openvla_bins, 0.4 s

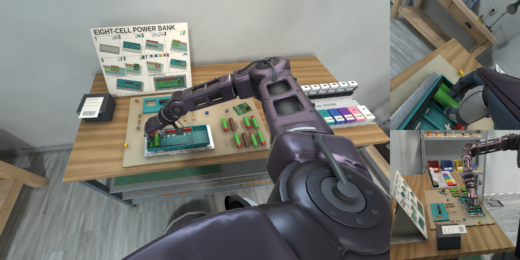R -151 33 644, -5 55 83, -99 9 -12, 14, tips 13 26 104, 20 53 105, 5 53 105, -8 36 47, -18 35 43. Base. Camera 612, 0 -55 -84

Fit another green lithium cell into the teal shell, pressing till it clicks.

137 122 122 130 144 120 49 128 126 128 128 129 128 128 129 128 128 128 128 128 128 128 128 128 128
